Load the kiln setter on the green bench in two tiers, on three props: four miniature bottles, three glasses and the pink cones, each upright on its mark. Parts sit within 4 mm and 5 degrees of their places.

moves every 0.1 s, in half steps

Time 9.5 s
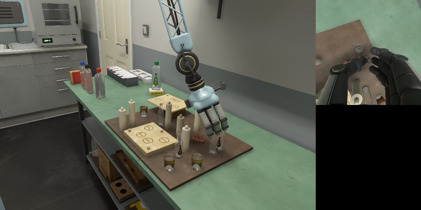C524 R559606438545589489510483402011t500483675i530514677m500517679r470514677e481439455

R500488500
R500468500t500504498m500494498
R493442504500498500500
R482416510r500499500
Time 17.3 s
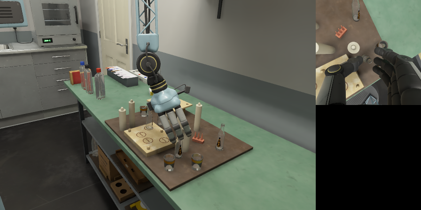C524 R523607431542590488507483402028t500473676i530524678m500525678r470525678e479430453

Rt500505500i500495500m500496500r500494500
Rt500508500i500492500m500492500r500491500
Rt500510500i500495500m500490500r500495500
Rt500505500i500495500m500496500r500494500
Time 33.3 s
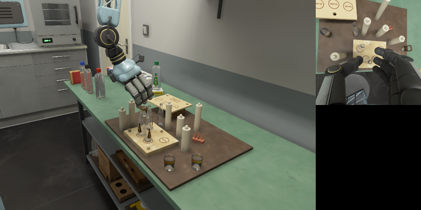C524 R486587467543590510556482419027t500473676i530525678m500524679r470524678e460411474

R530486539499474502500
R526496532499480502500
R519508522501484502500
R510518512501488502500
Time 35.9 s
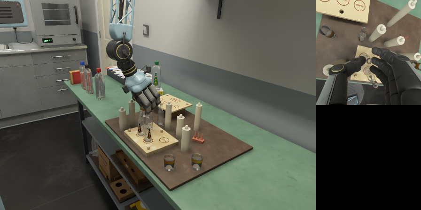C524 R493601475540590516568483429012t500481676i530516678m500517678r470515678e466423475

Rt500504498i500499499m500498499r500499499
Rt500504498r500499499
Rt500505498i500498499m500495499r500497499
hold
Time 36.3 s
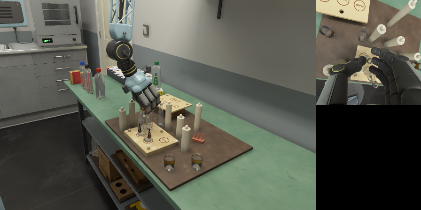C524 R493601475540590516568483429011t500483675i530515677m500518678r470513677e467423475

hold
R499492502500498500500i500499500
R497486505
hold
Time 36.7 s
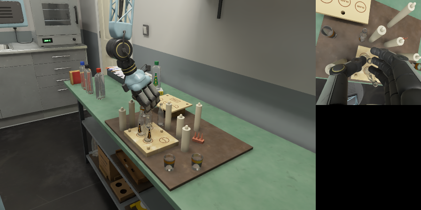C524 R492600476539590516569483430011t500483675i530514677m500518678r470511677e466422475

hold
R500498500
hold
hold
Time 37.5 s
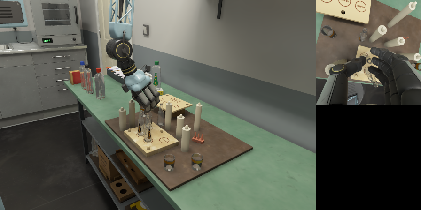C524 R492601476539590516569483430011t500483675i530514677m500518678r470511677e466422475

hold
hold
R498500499
hold
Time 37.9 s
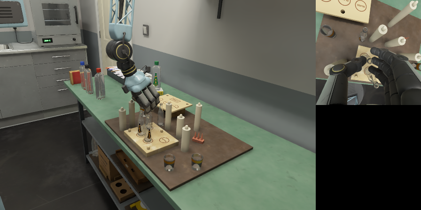C524 R492601476539590516569483430011t500483675i530514677m500518678r470511677e466423475

hold
Rt500502499
Rt500501500m500499500
Rt500499500m500501500
Ri500501500r500501500
Rt500499500i500502500m500501500r500502500
Rt500499500m500501500
Rt500496500i500504500m500503500r500504500
Rt500493500i500507501m500506500r500509501
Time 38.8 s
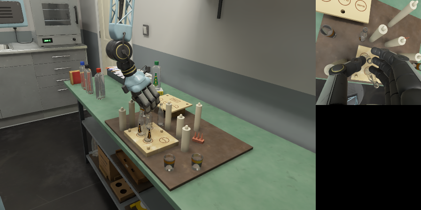C524 R492601476539590516569483430016t500481675i530516677m500520679r470513677e466423475

Ri500507501m500504499r500509501
Ri500505501r500507501
hold
Rt500499500i500502500r500502500
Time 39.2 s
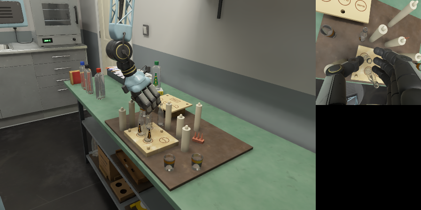C524 R492601476539590516569483430025t500475675i530523678m500524678r470523678e466423475

hold
Rt500499500i500501500
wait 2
R498484499500502500500t500496500i500504500m500504500r500504500
R497470497500504500500t500493500i500507500m500507500r500507500
R498464499502512499500
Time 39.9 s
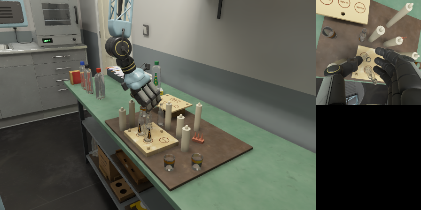C524 R492597475540590516567483428035t500470676i530528678m500528678r470528678e465420475

R500466500502520499500
R506470505501524502500e470470519
R509474510501524502500e471474521
R512478513502526499500
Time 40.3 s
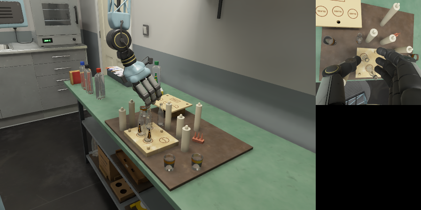C524 R493591477541590510554484417040t500468676i530530678m500531678r470530678e460414477

R517482514502528499500
R521484515501530502500
R525484520501532502500
R528486523502534499500
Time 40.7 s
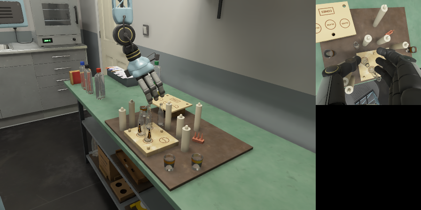C524 R498588480542591502534486407040t500468676i530530678m500531678r470530678e455411482

R528490523502534499500
R530492523502536499500
R530494523502534499500
R527496521502530499500
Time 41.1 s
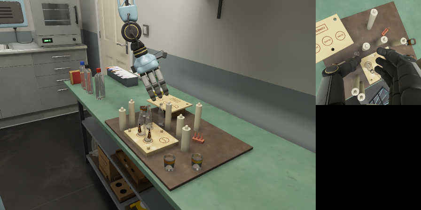C524 R504587484541591493510488401040t500468676i530530678m500531678r470530678e448411492

R524500518502526499500
R521506515500522500500
R517510509499518498500
R514510506499516498500
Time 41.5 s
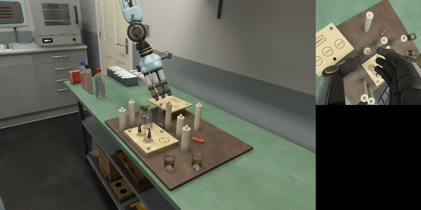C524 R508588487540591487494489401040t500468676i530530678m500531678r470530678e441416502

R509512502500512500500
R504508501500506500500
hold
hold
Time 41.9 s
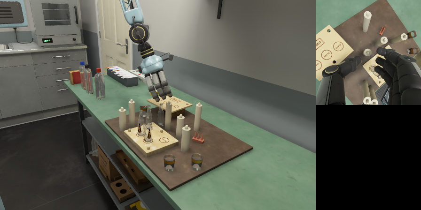C524 R509589487539591486490489401040t500468676i530530678m500531678r470530678e439419506

R499500498
hold
hold
R499500498
hold
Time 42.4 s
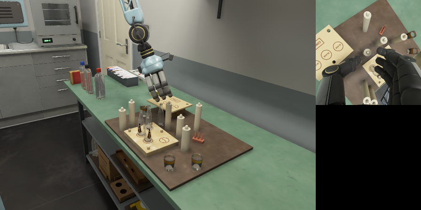C524 R509589487539591486490489401040t500468676i530530678m500531678r470530678e439419506

hold
hold
R506518498
R513536496
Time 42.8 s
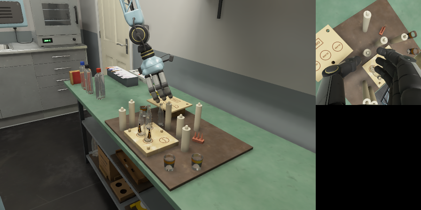C524 R510592486539591485490489401040t500468676i530530678m500531678r470530678e440420505

R522552496
R527556498
R520548496
R514532498
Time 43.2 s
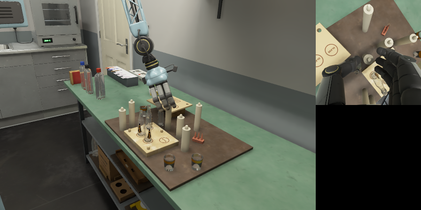C524 R515602486539591485490488401040t500468676i530530678m500531678r470530678e446431505

R508514498
hold
hold
hold
hold
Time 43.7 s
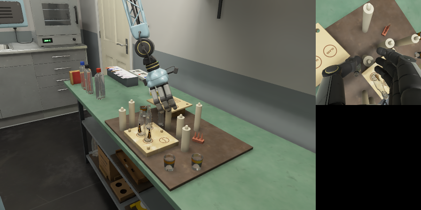C524 R515604485539591486490489401040t500468676i530530678m500531678r470530678e448432504

hold
R501498502
hold
hold
R499500502
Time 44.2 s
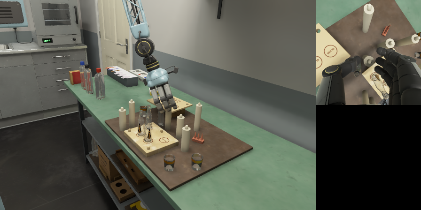C524 R515603486539591486490489401040t500468676i530530678m500531678r470530678e447432505

hold
R500500500
Rt500503500i500497500m500497500r500497500
Rt500504500i500496500m500494500r500495500
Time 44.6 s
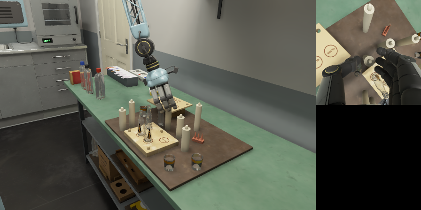C524 R515603486539591486490489401039t500468676i530530678m500530678r470530678e447432505

Rt500504500i500496500m500491500
Rt500504500i500496500m500496500r500495500
Rt500504500i500496500m500496500r500495500
Rt500504500i500496500m500497500
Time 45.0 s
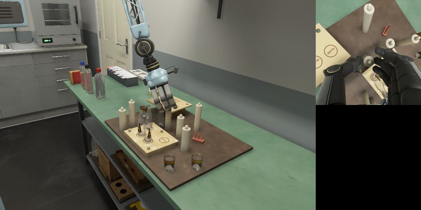C524 R515603486539591486490489401028t500473675i530525678m500524678r470524678e447432505

Rt500504500i500496500
Rt500501500i500501500m500499500
Rt500503498i500500499m500498499r500499499
hold
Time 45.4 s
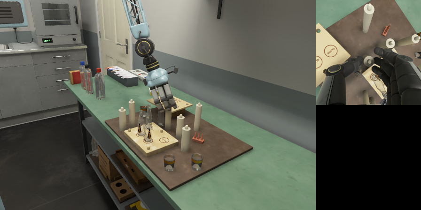C524 R515603486539591486490489401025t500475675i530523677m500523678r470521677e447432505

Rt500505499i500498500m500496499r500498500
Ri500498500m500495499r500498500
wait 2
Ri500499500m500494499r500499500
R500488500
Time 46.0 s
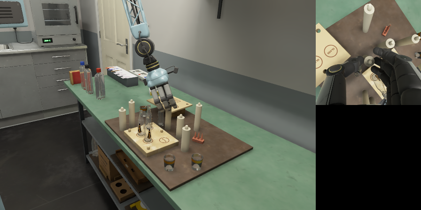C524 R515603486539591486490489401024t500476675i530521677m500524678r470519677e447432505

R500470500t500504499i500499500
R497442497
R492416488500496500500
R490398474500492500500
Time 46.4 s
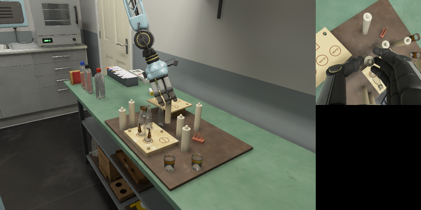C524 R515592485540591486491489401024t500476675i530520677m500523679r470518677e444422503

R485398456500488500500
R478408440500486500500
R470422426501484502500e514404400
R466436414499482502500e516418397
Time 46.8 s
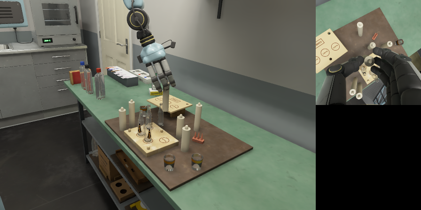C524 R510573473541591491501489401024t500476675i530520677m500523679r470518677e445400485

R461448405498482501500e519432394
R460462401500482500500i500499500m500493498r500499500e521446396
R460478399501484502500e523464408
R460498401501484502500e533484415
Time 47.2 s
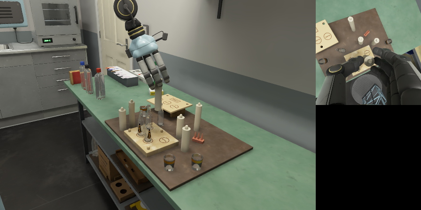C524 R502564453542591496514489402024t500476675i530519677m500523679r470518677e449388464

R463522409500484500500e549510419
R468550420500484500500e567540430
R477578438501484502500e579572450
R484594461501488502500e579592472
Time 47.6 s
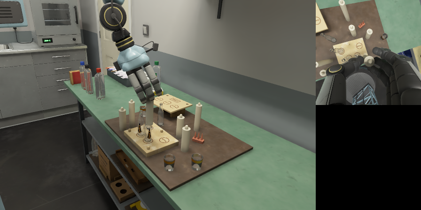C524 R495574437542591501526489404024t500476676i530519677m500523679r470518677e461396450

R492596481500494500500
R496580493
R498558499
R498536499
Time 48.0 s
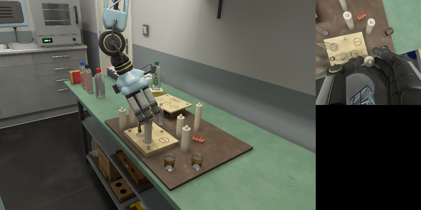C524 R494591434542591502529489405024t500476676i530519677m500523679r470518677e473414449

R500516500
R500502500
hold
hold
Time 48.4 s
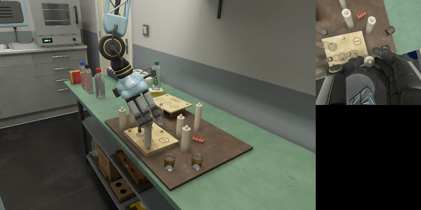C524 R494593434542591502529489405024t500476676i530519677m500523679r470518677e474416449

hold
R502502499
R502504499
R502506499
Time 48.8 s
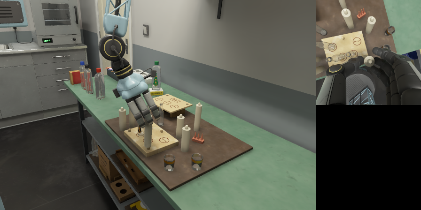C524 R494594434542591502529489405024t500476676i530519677m500523679r470518677e474416449

R502508499
R500510500
R500512500
R500514500
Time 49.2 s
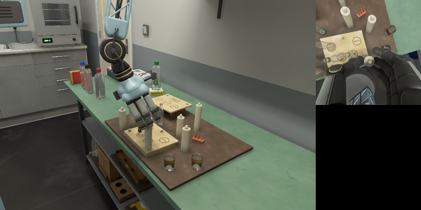C524 R494596434542591502529489405024t500476676i530519677m500523679r470518677e475419449

R500512500
R498508501
hold
hold
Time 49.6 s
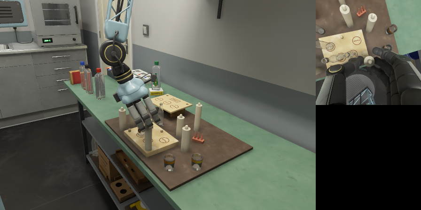C524 R494598434542591502529489405024t500476676i530519677m500523679r470518677e476421450

hold
R500502500500498500500t500503499m500494498
Rt500501500m500498500
Rt500499500m500501500
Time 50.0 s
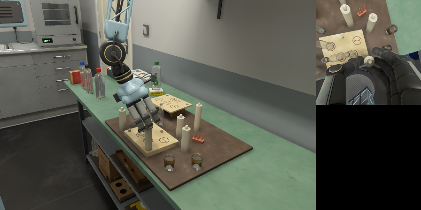C524 R494598434542591502529489405025t500476676i530519677m500524679r470518677e476421449

Ri500501500r500501500
Rt500499500i500502500m500501500r500502500
Rt500499500m500501500
Rt500496500i500504500m500503500r500504500
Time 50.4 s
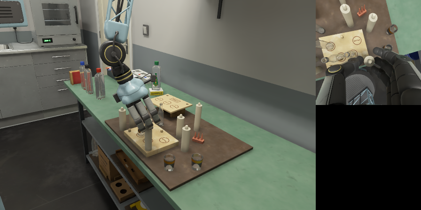C524 R494598434542591502529489405028t500474676i530521677m500525679r470519677e476421449

Rt500493500i500507501m500506500r500509501
Ri500507501m500505500r500509501
Rt500497500m500502499
Ri500503500
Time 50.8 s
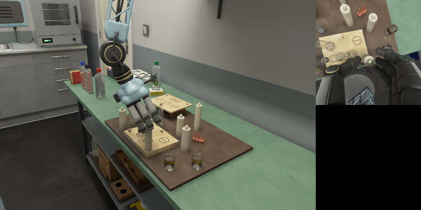C524 R494598434542591502529489405037t500468676i530528678m500529678r470528678e476421449

Ri500502500r500502500
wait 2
R493480498t500503500i500498500m500497500r500498500
R484460496i500499500m500499500
R477438494500502500500t500501500e470438496
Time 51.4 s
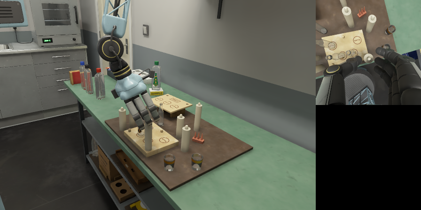C524 R492592433542591502529489405034t500470676i530528678m500528678r470528678e475417449

R478426496501504502500t500501500m500499500e460424497
R498432507499510504500t500504499i500498500m500498500r500498500e454424501
R523452520500516508500t500501500i500500501m500499500r500499500e459438508
R553476537500524513500i500499500
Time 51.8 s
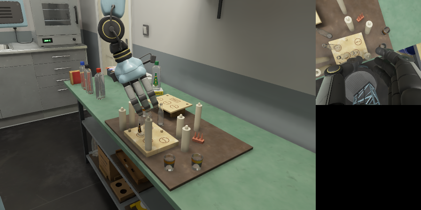C524 R493580436538592499521490403031t500472675i530527678m500527678r470526678e466402449

R574494547501530516500
R584508552503534518500
R586516550503536518500
R584518546503534518500
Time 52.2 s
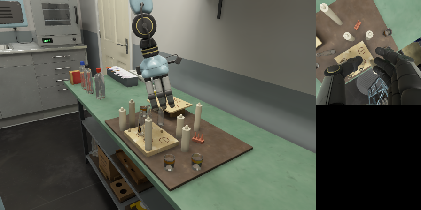C524 R511582446525597493497493400031t500472676i530527678m500527678r470526678e464402456

R583518546505534515500
R580518545506534515500
R580520545506534515500
R583528542509534516500
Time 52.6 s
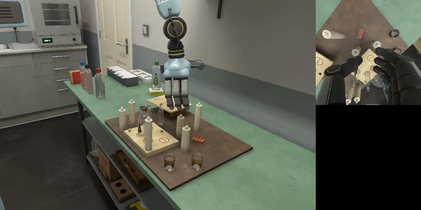C524 R528586455511599493473496404031t500472676i530527678m500527678r470526678e467413463

R583540540511534516500e539578499
R577560527510534514500e548594486
R566580518510530512500
R546590507508520506500
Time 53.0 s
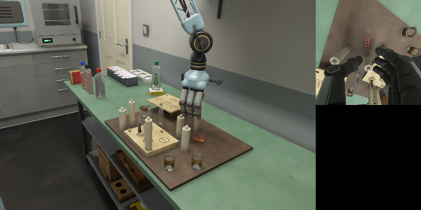C524 R543600461499600498451498413031t500472676i530527678m500527678r470526678e476433462

R529588498
R512568492501502498500
R506546492501500498500
R503524495
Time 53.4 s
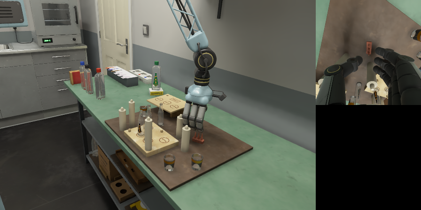C524 R546613460499600499449499414031t500472676i530527678m500527678r470526678e481448460

hold
hold
R500498500
R500502500
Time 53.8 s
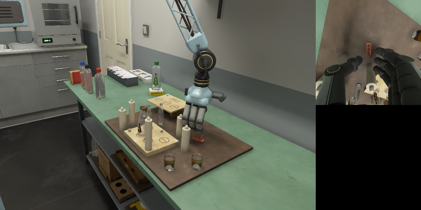C524 R546614459500600500450500414031t500472676i530527678m500527678r470526678e481448460

R503518497
R505536496
R508554493500498500500
R512560492
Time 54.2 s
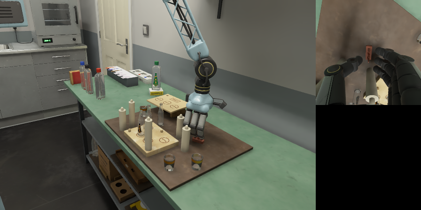C524 R547622458499600500450499413031t500472676i530527678m500527678r470526678e482455459

R508550493
R505532496
R504514499
R500506500
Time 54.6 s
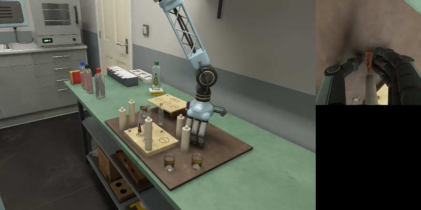C524 R549628458500600500450500413031t500472676i530527678m500527678r470526678e483463458

R500500500
hold
Rt500501500i500499500m500499500r500498500
Rt500505500i500495500m500495500r500495500
Rt500508500i500492500m500492500r500495500
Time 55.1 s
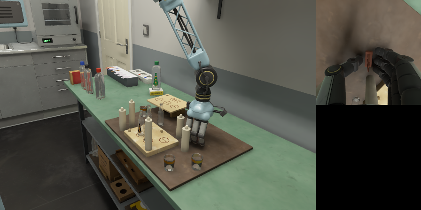C524 R548628458500600500450500413026t500474676i530524678m500524678r470523678e483463458

Rt500504500i500495500m500495500r500495500
Rt500505500i500495500m500495500r500495500
Rt500504500i500495500m500496500r500495500
Rt500502500i500499500m500499500r500499500
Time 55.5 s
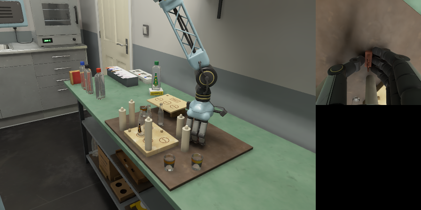C524 R548628458500600500450500413017t500479676i530518678m500519678r470518678e483463458

Rt500503499i500500499m500499499r500500499
hold
Rt500505498i500497499m500496499r500498499
Rt500504499r500498500
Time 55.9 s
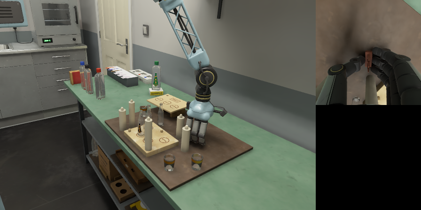C524 R548628458500600500450500413017t500479676i530519678m500519678r470518677e483463458

hold
Ri500498500
R500496500
R500482500
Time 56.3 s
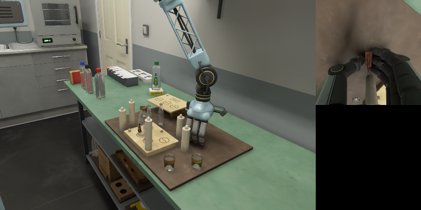C524 R548628458500600500450500413016t500479676i530518678m500519678r470518678e483463458

R503468503
R514468511
R522480517500502500500
R519502515
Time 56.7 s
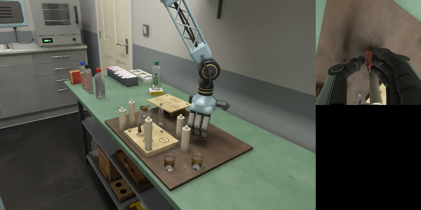C524 R552623460500600500450500414016t500479676i530518678m500519678r470518678e483460459

R512518511
R504518505
hold
hold
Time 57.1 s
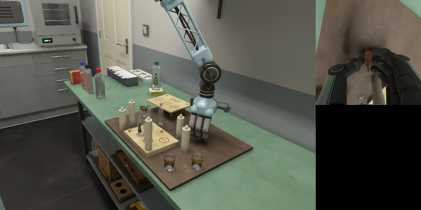C524 R552625461500600500450500414016t500479676i530518678m500519678r470517678e483464460

R500498500
R500500500
R500504500500502500500
R498510499
R498514499500504500500
